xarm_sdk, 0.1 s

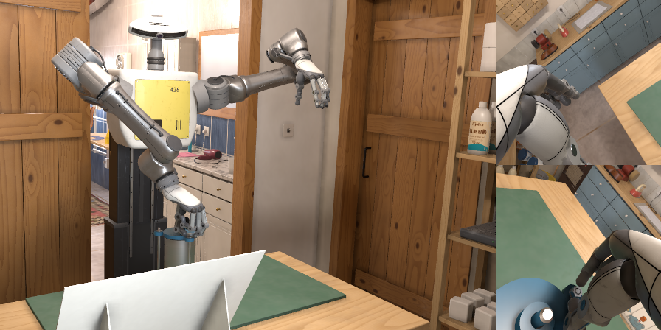R 616 -145 183, 0 -1 -100, 86 51 0, 8, tips 17 34 123, 18 68 124, 7 47 80, -11 44 71. L 522 341 553, 0 0 -100, -100 0 0, 104, tips 9 10 133, 25 -112 135, 7 -113 135, -11 -113 131. Base. Camera 1878 -829 626, -81 56 -16, 56 83 4
right.set_servo_cartesian([616.1, -145.1, 182.5, -179.9, 0.3, 120.9])
right.set_gripper_position(63)
right.move_thumb(16.8, 33.5, 122.7)
right.move_index(18.1, 68.2, 123.7)
right.move_middle(6.6, 46.6, 80.0)
right.move_ring(-10.8, 43.9, 71.4)
left.set_servo_cartesian([521.7, 340.8, 552.6, 179.8, 0.0, -90.0])
left.set_gripper_position(850)
left.move_thumb(8.8, 9.9, 133.1)
left.move_index(24.9, -112.5, 134.8)
left.move_middle(6.5, -112.5, 135.3)
left.move_ring(-11.4, -113.2, 131.3)
base.move(0.0, 0.0, 0.0)

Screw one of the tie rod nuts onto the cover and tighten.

right.set_servo_cartesian([616.7, -145.4, 182.5, -180.0, 0.0, 120.4])
right.set_gripper_position(45)
right.move_thumb(16.8, 36.5, 122.7)
right.move_index(18.1, 66.2, 123.7)
right.move_middle(6.5, 46.8, 80.4)
right.move_ring(-10.8, 44.0, 70.8)
left.set_servo_cartesian([521.5, 340.6, 552.8, 179.9, -0.1, -90.0])
base.move(0.1, 0.0, 0.0)
